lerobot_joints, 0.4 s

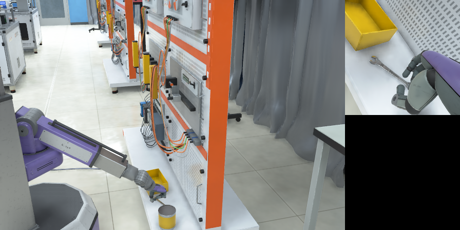R joints 54 59 133 41 -35 -67, 469 -440 196, 0 -1 -100, 96 -27 1, 5, tips 18 30 104, 18 65 105, 6 36 87, -9 31 79, -18 32 70. Torso joints 216. Camera -815 -1416 1356, 77 52 -37, 56 -83 -1
{"j1.pos": 54.0, "j2.pos": 58.6, "j3.pos": 132.6, "j4.pos": 40.9, "j5.pos": -34.6, "j6.pos": -67.5, "grip.pos": 5, "thumb_x.pos": 17.8, "thumb_y.pos": 30.5, "thumb_z.pos": 104.3, "index_x.pos": 18.3, "index_y.pos": 64.6, "index_z.pos": 105.3, "middle_x.pos": 6.2, "middle_y.pos": 36.2, "middle_z.pos": 86.7, "ring_x.pos": -8.7, "ring_y.pos": 31.3, "ring_z.pos": 78.5, "little_x.pos": -18.3, "little_y.pos": 32.0, "little_z.pos": 70.4, "t1.pos": 215.8}

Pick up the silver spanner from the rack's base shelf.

{"j1.pos": 52.1, "j2.pos": 57.8, "j3.pos": 146.9, "j4.pos": 40.8, "j5.pos": -32.9, "j6.pos": -66.2, "grip.pos": 5, "thumb_x.pos": 17.3, "thumb_y.pos": 30.1, "thumb_z.pos": 104.2, "index_x.pos": 17.4, "index_y.pos": 65.1, "index_z.pos": 104.6, "middle_x.pos": 6.1, "middle_y.pos": 36.8, "middle_z.pos": 86.6, "ring_x.pos": -8.7, "ring_y.pos": 31.2, "ring_z.pos": 78.2, "little_x.pos": -17.7, "little_y.pos": 32.7, "little_z.pos": 70.4, "t1.pos": 215.7}
